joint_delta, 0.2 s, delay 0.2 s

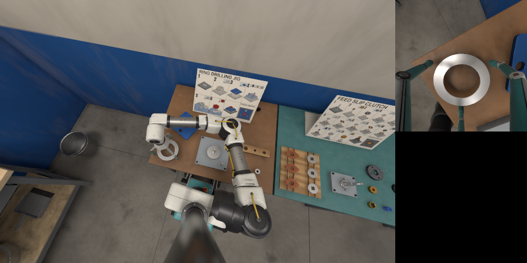R joints 84 -18 -87 91 -99 96 -18, 247 274 23, 0 0 -100, 59 -81 0, 159, tips 0 -86 200, 74 43 200, -74 43 200. Torso joints 314. Base. Camera 86 17 953, 34 11 -93, 30 -95 0

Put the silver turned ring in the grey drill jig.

R497500496497498497499489t500508500i493496500m507496500 B500500500
